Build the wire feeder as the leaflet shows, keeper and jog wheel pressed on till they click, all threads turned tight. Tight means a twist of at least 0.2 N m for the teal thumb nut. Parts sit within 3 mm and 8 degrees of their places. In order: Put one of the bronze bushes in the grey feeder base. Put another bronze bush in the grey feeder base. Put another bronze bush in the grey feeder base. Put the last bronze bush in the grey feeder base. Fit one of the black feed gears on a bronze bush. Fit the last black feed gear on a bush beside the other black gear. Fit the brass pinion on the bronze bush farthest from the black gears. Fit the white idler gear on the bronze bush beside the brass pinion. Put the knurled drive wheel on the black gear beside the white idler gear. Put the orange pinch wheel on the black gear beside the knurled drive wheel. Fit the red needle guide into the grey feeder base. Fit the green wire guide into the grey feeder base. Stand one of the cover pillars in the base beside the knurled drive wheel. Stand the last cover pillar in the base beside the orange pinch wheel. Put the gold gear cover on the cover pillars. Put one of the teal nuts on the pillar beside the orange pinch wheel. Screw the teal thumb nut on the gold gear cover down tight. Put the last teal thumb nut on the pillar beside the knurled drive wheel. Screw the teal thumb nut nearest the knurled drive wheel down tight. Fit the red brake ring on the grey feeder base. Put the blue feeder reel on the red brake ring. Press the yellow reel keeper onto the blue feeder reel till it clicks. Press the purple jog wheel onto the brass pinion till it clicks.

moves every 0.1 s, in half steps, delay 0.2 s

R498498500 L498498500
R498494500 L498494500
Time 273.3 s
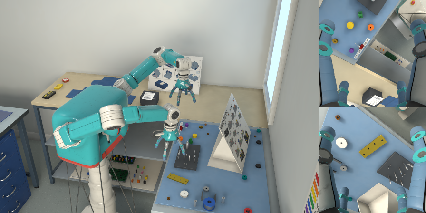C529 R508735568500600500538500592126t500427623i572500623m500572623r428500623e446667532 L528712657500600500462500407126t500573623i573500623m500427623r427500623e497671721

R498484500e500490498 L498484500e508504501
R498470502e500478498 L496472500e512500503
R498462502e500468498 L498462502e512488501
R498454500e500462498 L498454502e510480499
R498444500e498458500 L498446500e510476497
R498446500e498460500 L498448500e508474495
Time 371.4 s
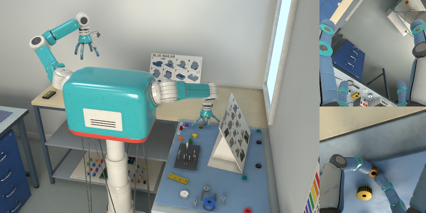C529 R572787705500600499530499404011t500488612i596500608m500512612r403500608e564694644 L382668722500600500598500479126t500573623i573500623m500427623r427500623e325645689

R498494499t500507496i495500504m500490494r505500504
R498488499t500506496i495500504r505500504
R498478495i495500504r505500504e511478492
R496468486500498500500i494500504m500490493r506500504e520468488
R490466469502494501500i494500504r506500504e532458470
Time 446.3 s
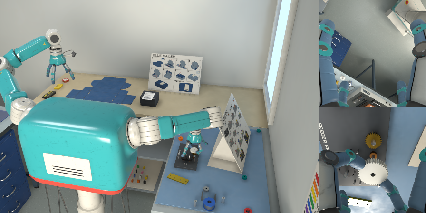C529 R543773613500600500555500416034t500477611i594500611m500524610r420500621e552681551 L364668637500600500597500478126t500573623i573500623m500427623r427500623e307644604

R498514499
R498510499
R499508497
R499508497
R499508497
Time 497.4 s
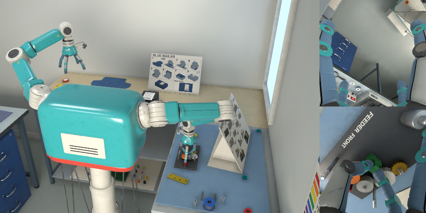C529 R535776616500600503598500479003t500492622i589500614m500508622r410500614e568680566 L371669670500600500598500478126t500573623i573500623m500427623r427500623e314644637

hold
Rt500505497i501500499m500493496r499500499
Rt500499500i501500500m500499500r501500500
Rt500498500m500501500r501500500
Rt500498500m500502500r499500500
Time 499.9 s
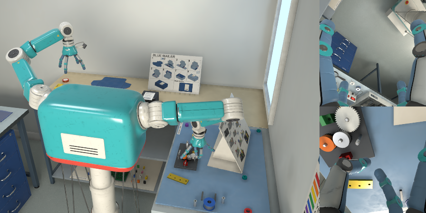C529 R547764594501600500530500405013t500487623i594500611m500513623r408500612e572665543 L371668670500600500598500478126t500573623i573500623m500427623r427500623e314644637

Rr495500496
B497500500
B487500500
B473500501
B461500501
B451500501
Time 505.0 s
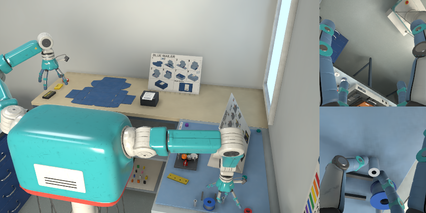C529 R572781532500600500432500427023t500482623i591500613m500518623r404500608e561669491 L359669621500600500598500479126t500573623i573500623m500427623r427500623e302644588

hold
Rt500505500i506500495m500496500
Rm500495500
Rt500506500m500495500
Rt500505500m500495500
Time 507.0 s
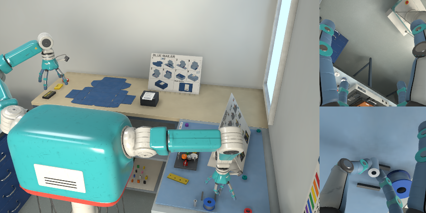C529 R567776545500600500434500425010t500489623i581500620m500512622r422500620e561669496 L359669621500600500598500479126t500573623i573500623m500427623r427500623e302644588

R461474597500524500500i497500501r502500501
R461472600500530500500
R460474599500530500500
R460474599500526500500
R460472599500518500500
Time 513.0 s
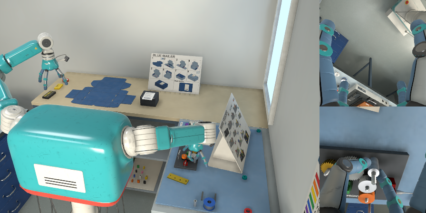C529 R544778604500600500421500439014t500487623i592500611m500514623r411500614e545691539 L359669621500600500598500479126t500573623i573500623m500427623r427500623e302644588

Ri503500499r496500497
Ri501500500r495500496
Ri500500501
Rt500499500i501500499r497500497
hold
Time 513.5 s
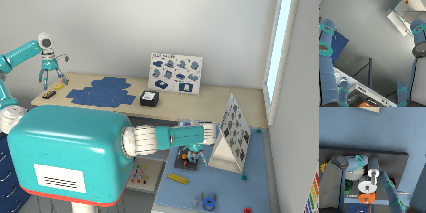C529 R544778604500600500421500439025t500481623i594500610m500520623r405500610e545691539 L359669621500600500598500479126t500573623i573500623m500427623r427500623e302644588

hold
R498488499
R499476497e506480501
R507468488i501500500
R515466472500496500500
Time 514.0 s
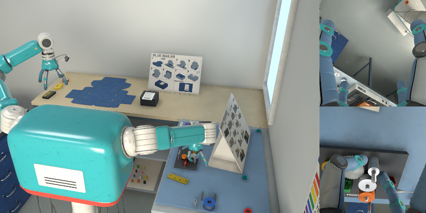C529 R544776604500600500421500439026t500480623i596500609m500520623r404500608e545689539 L359669621500600500598500479126t500573623i573500623m500427623r427500623e302644588

R508470443499494502500
R491472416499494502500
R478476399500494500500
R472482396500496500500
R476490394
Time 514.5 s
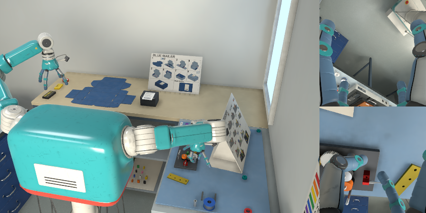C529 R543768587500600501424501436026t500480623i596500608m500520623r404500608e555679524 L359669621500600500598500479126t500573623i573500623m500427623r427500623e302644588

R481496394
R486502392
R489504391499502502500
R490504390
R490504392499502502500
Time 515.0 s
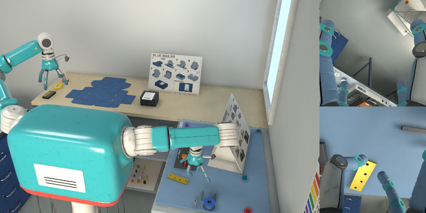C529 R539768557500600500424501435026t500480623i596500608m500520623r404500608e560670503 L359669621500600500598500479126t500573623i573500623m500427623r427500623e302644588

R491504399
R492504411500502500500
R493504425
R494502444500502500500
R497500464
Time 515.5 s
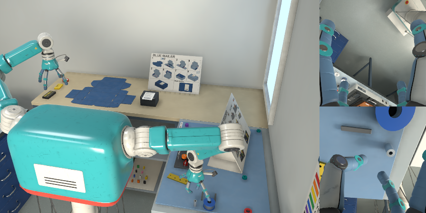C529 R537770532500600500423500437026t500480623i596500608m500520623r404500608e560663489 L359669620500600500598500479126t500573623i573500623m500427623r427500623e302644588

hold
hold
hold
R498498499
R500500500
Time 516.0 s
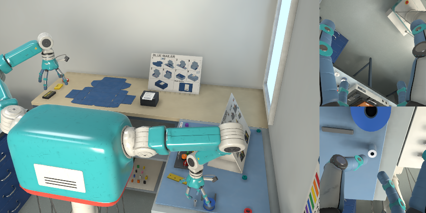C529 R536771527500600500422500437026t500480623i596500608m500520623r404500608e560661487 L359669620500600500598500479126t500573623i573500623m500427623r427500623e302644588

R504510500t500504498i499500501m500495498r501500501
R511520501t500501500i499500500m500499500r499500500
R510530499t500503499m500495499r501500501
R505534498t500506497i497500502m500491496r504500503e504522518
R503530499t500499501i502500498m500502501r500500501e503522515
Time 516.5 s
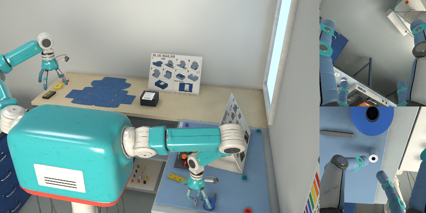C529 R538775527500600500422500437022t500482622i594500610m500517622r404500608e560664488 L359669620500600500598500479126t500573623i573500623m500427623r427500623e302644588

R502520501500500500500i502500498m500504502r498500499e500522512
R499512497t500496502i505500496
R501508498
hold
hold
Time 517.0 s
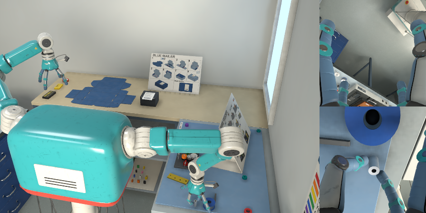C529 R538781527500600500422500437023t500482623i594500611m500518623r403500608e561669491 L359669620500600500598500479126t500573623i573500623m500427623r427500623e302644588

hold
hold
hold
R499498502
hold
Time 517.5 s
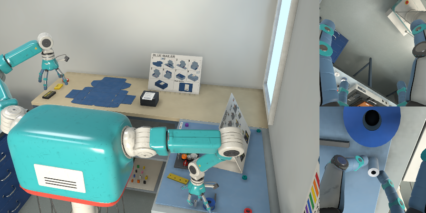C529 R538781527500600500422500437023t500482623i596500609m500518623r404500608e561669491 L359669620500600500598500479126t500573623i573500623m500427623r427500623e302644588

hold
hold
Rt500505500m500495500
hold
Rt500505500m500495500
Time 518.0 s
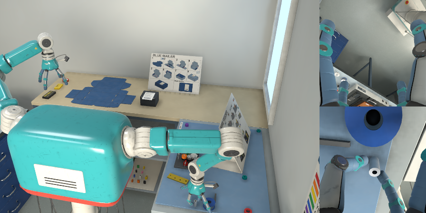C529 R538781528500600500422500437022t500483623i596500609m500518623r404500608e561669491 L359669620500600500598500479126t500573623i573500623m500427623r427500623e302644588

Rt500505500m500495500
Rt500503500
Rt500503498m500493497r501500501
Rt500505496i497500503m500490494r505500504
Ri494500505
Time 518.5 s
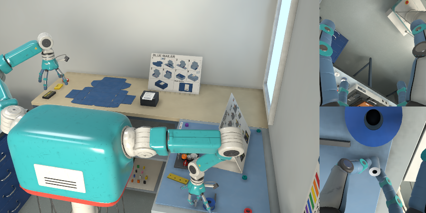C529 R538781528500600500422500437011t500488623i596500609m500512624r404500608e561669491 L359669620500600500598500479126t500573623i573500623m500427623r427500623e302644588

Rt500504499i493500505m500495498r505500504
Rt500503500i494500504m500496499r505500504
R499492497t500496503i505500495m500507504r496500496
R498486499t500499500i506500495m500499500r496500497
R498482508500504500500t500497502i507500495m500505503r494500495
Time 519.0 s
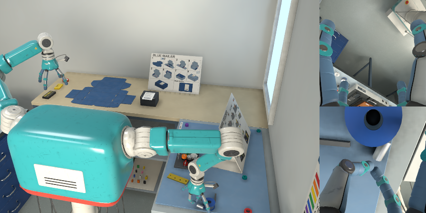C529 R538781528500600500422500437002t500491622i591500612m500506621r408500612e561669491 L359669620500600500598500479126t500573623i573500623m500427623r427500623e302644588

R495482522500510500500t500503499i502500499m500497499r498500499
R491482541500518500500t500507497i497500503m500491495r502500502
R485484556500526500500t500510494i495500504m500486491r506500505
R482484570500532500500t500497502i501500499m500504503r499500499
R485486560500526500500r497500497
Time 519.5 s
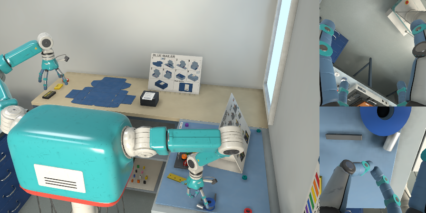C529 R536777536500600500415500448000t500494621i593500611m500504620r407500611e561669494 L359669620500600500598500479126t500573623i573500623m500427623r427500623e302644588

R494490528t500497502
R500496504500504500500m500503501
Rr499500499
R499498497
hold
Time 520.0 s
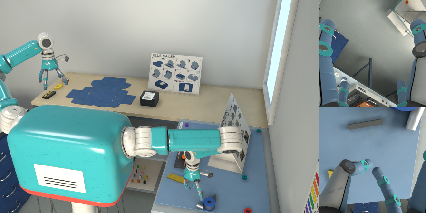C529 R534775544500600500409500459005t500491623i596500609m500509623r404500608e561672498 L359669620500600500598500479126t500573623i573500623m500427623r427500623e302644588

R502498496500496500500t500493500m500507500
R506496485500484500500t500490500m500510500
R512494470500472500500t500492500
R513492455500458500500
R516492445500452500500
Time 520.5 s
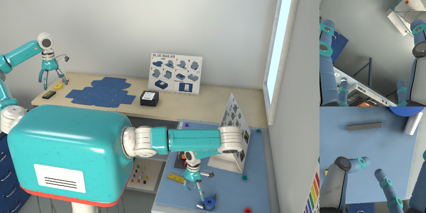C529 R536775541500600500414500449021t500483623i596500609m500516623r404500608e561670496 L359669621500600500598500479126t500573623i573500623m500427623r427500623e302644588

R524492440502452501500
R528494445502456501500
R524496456500464500500
R518498471500474500500
R509498487
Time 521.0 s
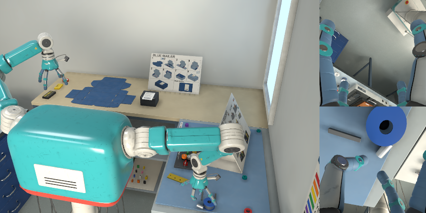C529 R542774527500600500443500418024t500482623i596500609m500519623r404500608e560662487 L359669620500600500598500479126t500573623i573500623m500427623r427500623e302644588

hold
hold
R496508498500498500500
R494522499500496500500
R496530500500496500500
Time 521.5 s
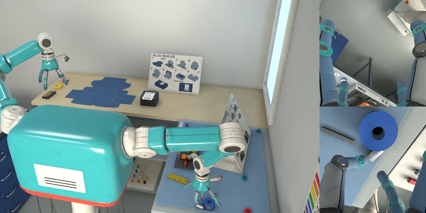C529 R543775525500600500448500415024t500482623i596500609m500519623r404500608e560661487 L359669620500600500598500479126t500573623i573500623m500427623r427500623e302644588

R497532501
R497528501500498500500
R498520499
R501514498
R501508498
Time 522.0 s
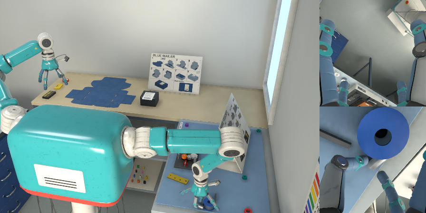C529 R542783525500600500450500414024t500482623i596500609m500519623r404500608e560668490 L359669620500600500598500479126t500573623i573500623m500427623r427500623e302644588

hold
hold
hold
Rt500505500m500495500
hold
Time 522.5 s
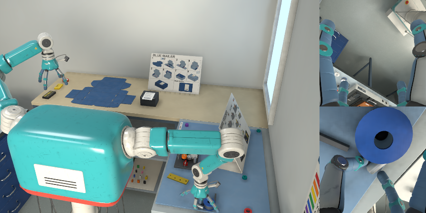C529 R542784525500600500450500414024t500482623i596500609m500519623r404500608e561670490 L359669620500600500598500479126t500573623i573500623m500427623r427500623e302644588

Rt500505500m500495500
Rt500504500m500495500
Rt500503499i499500501m500495498r501500501
Rt500503498i497500503m500494497r504500503
Rt500504498i496500504m500494497r505500504
